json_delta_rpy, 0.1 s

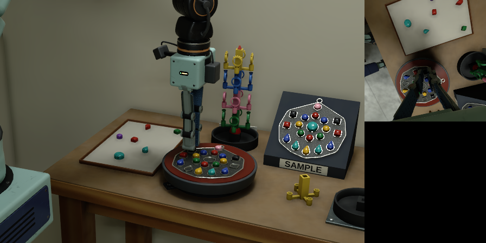R 517 -177 73, 0 0 -100, 100 -6 0, 14. Base. Camera -564 -524 575, 88 30 -38, 33 -94 2

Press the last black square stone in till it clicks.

{"arm": {"grip": 0.00}}
